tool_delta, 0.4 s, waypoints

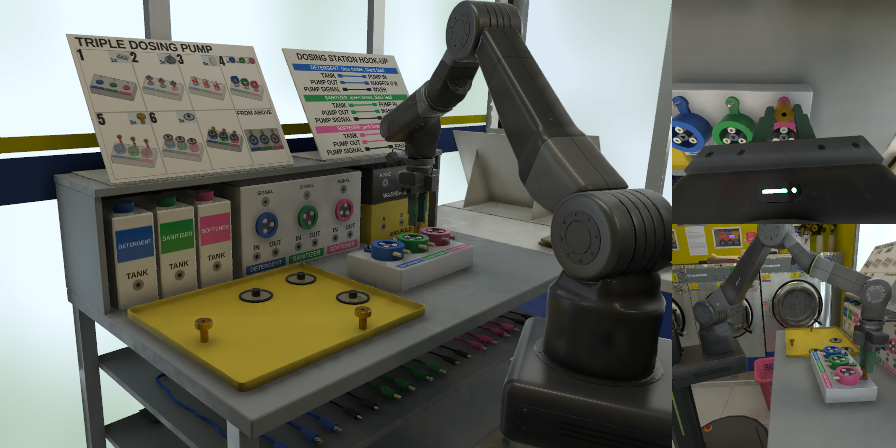R 203 320 1360, 0 100 0, 64 0 77, 27. Base. Camera 418, 0 24 97, 100 -1 0

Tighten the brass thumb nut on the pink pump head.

R500501500500500534515 B500500500
